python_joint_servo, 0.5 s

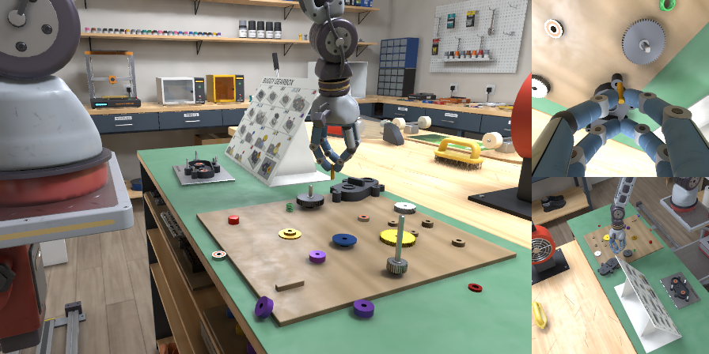R joints -8 36 117 28 17 -146, 751 105 101, 19 16 -97, -61 80 1, 2, tips 18 -8 147, 18 10 148, -18 5 146, -18 -6 146. Torso joints 520. Base. Camera 288 -566 289, 39 88 -27, 91 -41 0
arm.servo_j([-0.133, 0.628, 2.039, 0.490, 0.289, -2.544])
arm.gripper.move(0.002)
arm.move_thumb(0.018, -0.008, 0.147)
arm.move_index(0.018, 0.010, 0.148)
arm.move_middle(-0.018, 0.005, 0.146)
arm.move_ring(-0.018, -0.006, 0.146)
torso.move(0.520)
base.move(0.000, 0.000, 0.000)

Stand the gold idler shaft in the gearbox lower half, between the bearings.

arm.servo_j([-0.446, 0.593, 2.121, 0.523, 0.223, -2.411])
arm.gripper.move(0.000)
arm.move_thumb(0.018, 0.003, 0.143)
arm.move_index(0.018, -0.006, 0.141)
arm.move_middle(-0.018, -0.006, 0.141)
arm.move_ring(-0.018, 0.004, 0.141)
